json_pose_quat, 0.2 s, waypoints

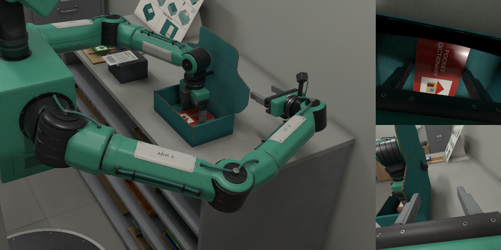R 730 -176 951, -2 98 -18, 100 2 1, 70. L 590 -3 799, 0 -1 -100, 2 -100 1, 95. Base. Camera -202 -1226 1777, 44 69 -57, 86 -51 5
{"right": {"position": [0.730, -0.176, 0.951], "rotation": [0.456, -0.534, -0.550, -0.452], "gripper": 0.070}, "left": {"position": [0.590, -0.003, 0.799], "rotation": [0.003, 1.000, 0.010, 0.001], "gripper": 0.095}, "base": [0.000, 0.000, 0.000]}

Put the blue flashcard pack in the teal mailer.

{"right": {"rotation": [0.455, -0.534, -0.551, -0.452]}, "left": {"position": [0.586, -0.002, 0.839], "rotation": [0.003, 1.000, 0.011, 0.002]}}
